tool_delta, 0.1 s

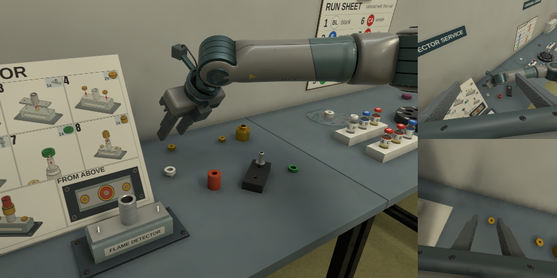R -81 333 677, -39 78 48, 77 0 63, 44. L -96 -188 320, 13 55 82, 99 -5 -12, 128. Camera 402, 1 46 89, 100 -3 0

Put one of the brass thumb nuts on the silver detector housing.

R505514533499502501500 L500500500500500500500
